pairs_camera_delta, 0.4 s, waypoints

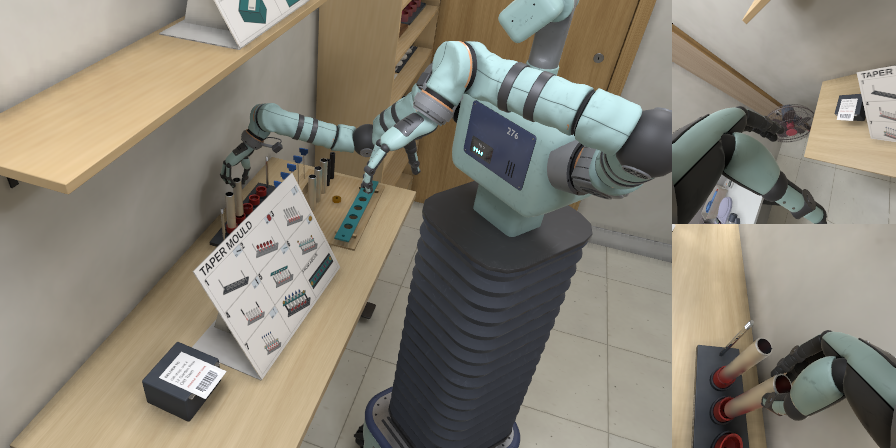R -278 -118 1623, -6 80 59, -89 23 -39, 17, tips 13 23 104, 19 52 106, 3 54 105. L 92 -78 952, -4 79 61, 86 -28 43, 81, tips 13 10 103, 18 -89 104, 3 -90 105. Base. Camera 1067, 5 -79 -61

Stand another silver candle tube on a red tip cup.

R: position x=+0 y=+4 z=+3 grip=-15 thumb thumb_x=+1 thumb_y=+17 thumb_z=-5 index index_x=-1 index_y=-11 index_z=-4 middle middle_x=+1 middle_y=-4 middle_z=-2 | L: position x=-1 y=+0 z=+0 rotation rx=+0.1 ry=-0.1 rz=+0.2 | base forward=+0 left=+0 turn_left=+0.0
